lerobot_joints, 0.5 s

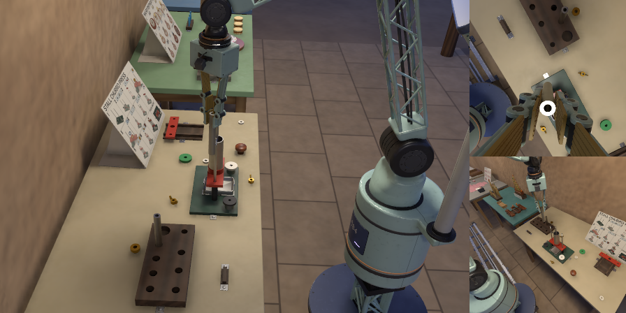R joints 12 13 104 1 62 -50, 648 -124 407, 2 1 -100, 61 -79 0, 21. Torso joints 26. Base. Camera 932 1166 1185, -22 -79 -57, -97 24 4
{"j1.pos": 11.8, "j2.pos": 12.6, "j3.pos": 104.3, "j4.pos": 0.9, "j5.pos": 62.3, "j6.pos": -49.8, "grip.pos": 12, "t1.pos": 25.9, "forward.pos": 0.0, "left.pos": 0.0, "turn_left.pos": 0.0}

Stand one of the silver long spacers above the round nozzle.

{"j1.pos": 18.5, "j2.pos": 11.1, "j3.pos": 100.4, "j4.pos": -0.2, "j5.pos": 68.4, "j6.pos": -57.8, "grip.pos": 0, "t1.pos": 25.9, "forward.pos": 0.0, "left.pos": 0.1, "turn_left.pos": 0.0}
